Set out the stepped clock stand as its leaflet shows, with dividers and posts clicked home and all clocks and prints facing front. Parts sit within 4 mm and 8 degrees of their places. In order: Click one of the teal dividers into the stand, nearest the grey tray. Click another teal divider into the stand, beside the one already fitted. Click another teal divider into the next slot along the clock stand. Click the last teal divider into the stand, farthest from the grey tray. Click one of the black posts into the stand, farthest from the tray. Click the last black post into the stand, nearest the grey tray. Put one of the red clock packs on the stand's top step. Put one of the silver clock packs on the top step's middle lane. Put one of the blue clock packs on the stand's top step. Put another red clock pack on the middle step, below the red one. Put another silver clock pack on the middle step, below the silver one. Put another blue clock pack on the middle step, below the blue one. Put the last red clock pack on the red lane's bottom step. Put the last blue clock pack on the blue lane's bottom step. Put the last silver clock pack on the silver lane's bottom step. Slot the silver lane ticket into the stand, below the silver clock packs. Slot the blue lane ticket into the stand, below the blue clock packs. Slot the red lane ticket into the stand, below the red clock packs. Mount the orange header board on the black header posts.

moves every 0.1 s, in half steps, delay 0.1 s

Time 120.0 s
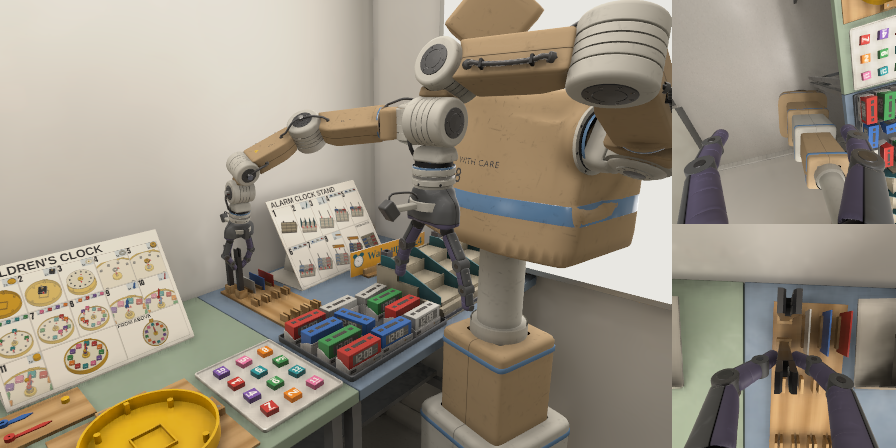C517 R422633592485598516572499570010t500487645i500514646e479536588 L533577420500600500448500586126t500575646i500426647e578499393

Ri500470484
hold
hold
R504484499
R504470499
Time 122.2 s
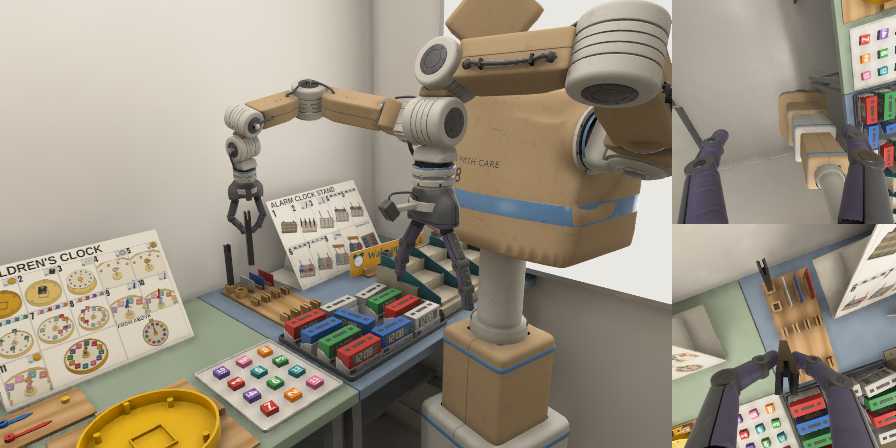C517 R435600574493598519593499538010t500487645i500514646e481515588 L533577420501600500448500586126t500575646i500426647e578499393

R504496499500502500500 B500502492
B499504483
B499506474
B499507465
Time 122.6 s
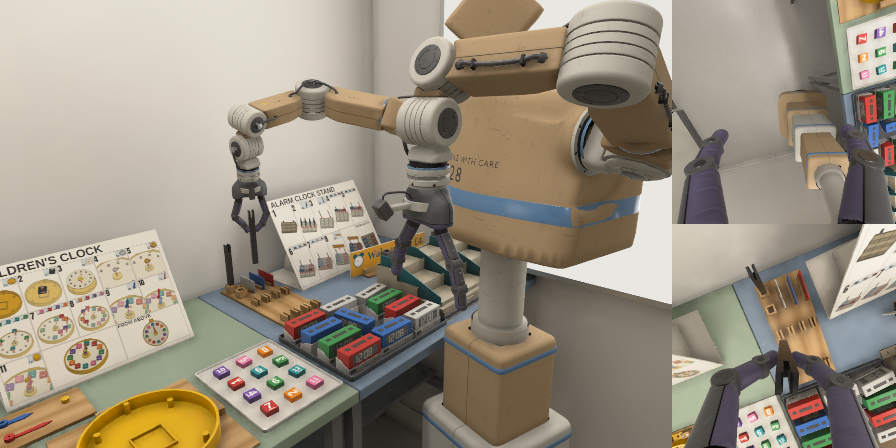C517 R439600579495598520595499533010t500487645i500514646e486515592 L530577422500600500453500588126t500575646i500426647e574499392

B499509456
B498512448
B498513442
B498514435
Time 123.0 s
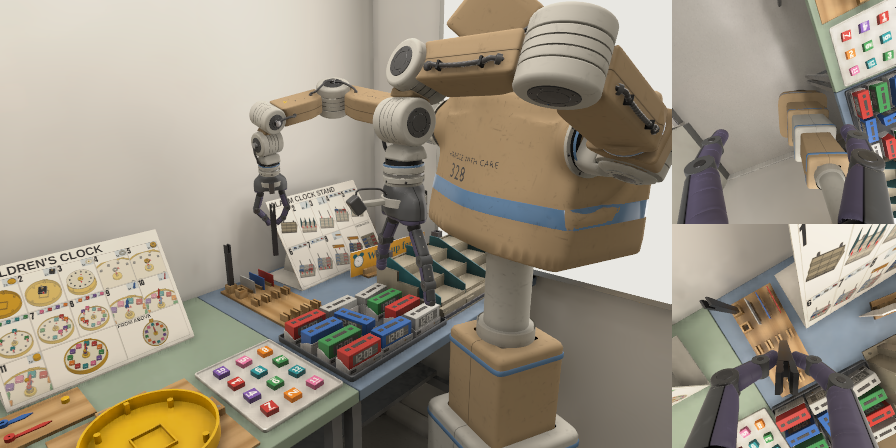C517 R452600595497598520598499520010t500487645i500514646e498515600 L522577427501600500464500593126t500575646i500426647e564499392

B498515430
B498517425
B498517423
B498518418
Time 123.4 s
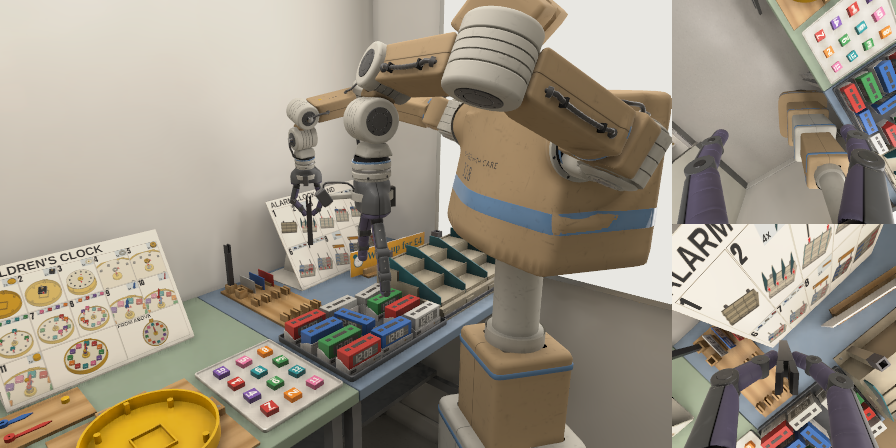C517 R478600616502598520600499499010t500487645i500514646e523515611 L511577437500600500485500599126t500575646i500426647e545499394

B498518417
B498518419
B498518419
B498517423
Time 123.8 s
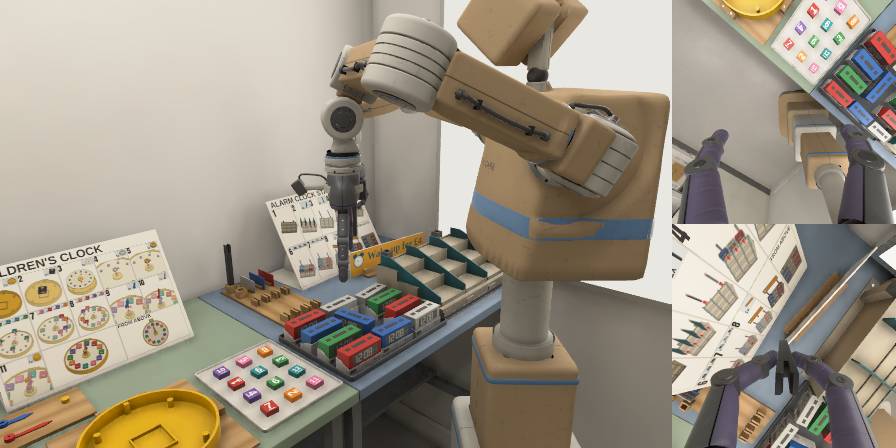C517 R514600634506598519597499474010t500487645i500514646e556515617 L501577452500600499510500600126t500575646i500426647e523499402

B498517425
B498516427
B498515432
B499514438
